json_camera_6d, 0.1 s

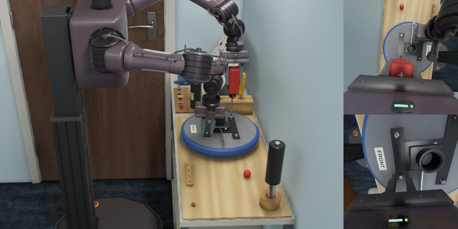R 140 67 1812, -7 87 49, 100 5 6, 24. L 248 -132 1832, 2 99 16, -100 2 -3, 42. Base. Camera 1035, 0 -87 -50
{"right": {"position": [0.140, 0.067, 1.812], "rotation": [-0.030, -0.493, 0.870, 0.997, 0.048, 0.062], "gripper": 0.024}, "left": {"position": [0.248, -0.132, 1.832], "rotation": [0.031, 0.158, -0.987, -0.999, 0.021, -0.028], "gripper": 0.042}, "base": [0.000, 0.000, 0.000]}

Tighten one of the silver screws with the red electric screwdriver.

{"right": {"position": [0.140, 0.066, 1.812], "rotation": [-0.030, -0.492, 0.870, 0.997, 0.048, 0.062], "gripper": 0.024}, "left": {"position": [0.249, -0.126, 1.836], "rotation": [0.031, 0.158, -0.987, -0.999, 0.021, -0.028], "gripper": 0.032}, "base": [0.000, 0.000, 0.000]}
